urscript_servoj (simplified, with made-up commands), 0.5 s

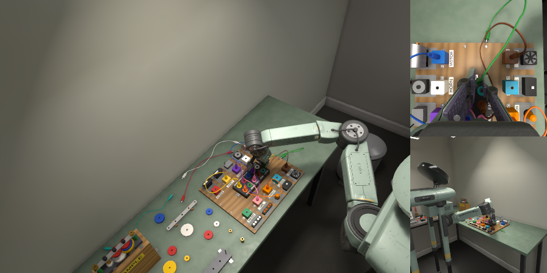R joints 62 107 -88 107 -87 102 -46, 696 -146 71, -1 -35 -94, -100 1 1, 12. Torso joints 584. Base. Camera 267 515 1129, 53 -42 -73, -72 -68 -14
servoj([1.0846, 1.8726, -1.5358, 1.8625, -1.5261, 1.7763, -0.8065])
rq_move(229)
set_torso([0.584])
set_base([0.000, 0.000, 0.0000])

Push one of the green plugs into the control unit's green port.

servoj([1.0819, 1.9611, -1.4290, 1.8060, -1.4306, 1.8499, -0.8750])
rq_move(250)
set_base([0.000, 0.000, 0.0001])
